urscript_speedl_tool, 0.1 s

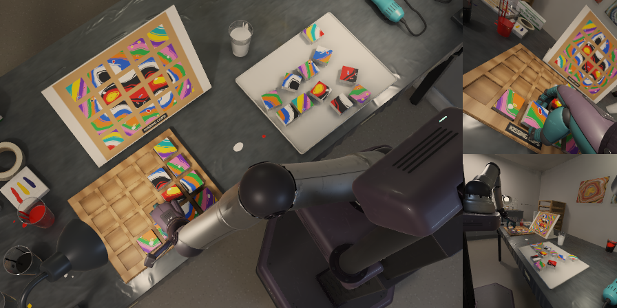R -181 1403 291, 0 100 -1, -62 0 79, 45, tips 15 16 124, 24 76 126, 7 76 125, -10 43 56, -22 42 51. Base. Camera 1448, 0 94 34, 100 0 0

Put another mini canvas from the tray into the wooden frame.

speedl(in_tool([-0.001, 0.000, 0.025, 0.00, 0.00, 0.00]), a=5)
rq_move(174)
set_thumb([0.000, 0.000, 0.000])
set_index([0.000, 0.000, 0.000])
set_middle([0.000, 0.000, 0.000])
set_ring([0.000, 0.000, 0.000])
set_little([0.000, 0.000, 0.000])
set_base([0.000, 0.000, 0.00])
